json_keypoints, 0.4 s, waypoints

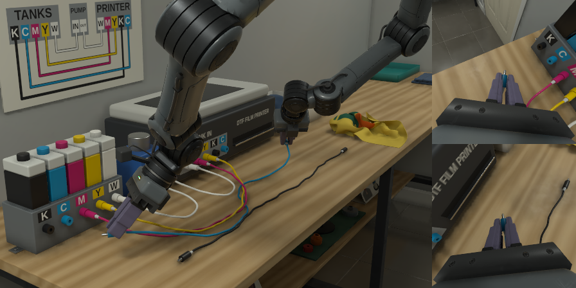R 421 -293 80, 39 -52 -76, -80 -60 0, 12. L 418 423 79, 39 51 -76, 79 -61 -1, 13. Base. Camera -313 1140 570, 54 -79 -30, -82 -57 0
{"right": {"points": [374.9, -230.7, 171.5, 434.3, -283.2, 79.9, 408.6, -302.5, 79.9]}, "left": {"points": [370.8, 361.6, 170.8, 430.8, 413.3, 79.2, 405.1, 433.2, 79.4]}, "base": [0.0, 0.0, 0.000]}

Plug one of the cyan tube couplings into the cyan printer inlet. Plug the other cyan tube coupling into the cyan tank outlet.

{"right": {"points": [388.5, -205.6, 172.4, 461.7, -232.0, 80.5, 452.3, -250.2, 80.5]}, "left": {"points": [387.8, 385.4, 172.9, 461.6, 410.4, 81.2, 452.6, 428.8, 81.2]}}
